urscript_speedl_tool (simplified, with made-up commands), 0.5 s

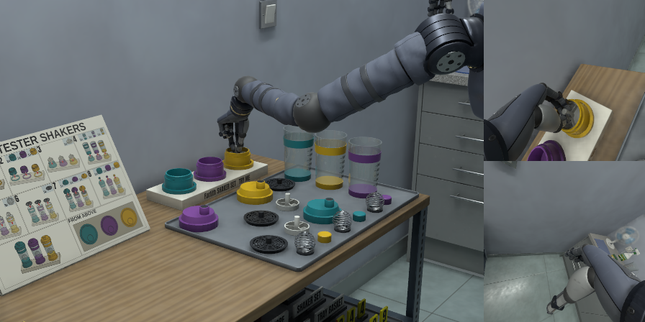R 568 289 2206, 0 100 0, -22 0 98, 96, tips 15 -12 123, 21 106 124, 4 106 125, -13 107 122, -28 104 102. L -13 654 2107, 0 100 0, 38 0 -93, 3, tips 15 -40 124, 24 -58 125, 6 -57 125, -10 -43 56, -22 -42 51. Base. Camera 738, 0 31 95, 100 0 0

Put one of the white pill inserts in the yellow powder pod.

right: speedl(in_tool([0.000, 0.000, 0.000, 0.00, 0.00, 0.00]), a=5)
right: rq_move(0)
right: set_thumb([0.000, 0.000, 0.000])
right: set_index([0.000, 0.000, 0.000])
right: set_middle([0.000, 0.000, 0.000])
right: set_ring([0.000, 0.000, 0.000])
right: set_little([0.000, 0.000, 0.000])
left: speedl(in_tool([-0.001, -0.001, 0.025, 0.00, 0.00, 0.00]), a=5)
left: rq_move(255)
left: set_thumb([0.000, 0.000, 0.000])
left: set_index([0.000, 0.000, 0.000])
left: set_middle([0.000, 0.000, 0.000])
left: set_ring([0.000, 0.000, 0.000])
left: set_little([0.000, 0.000, 0.000])
set_base([0.000, 0.000, 0.000])
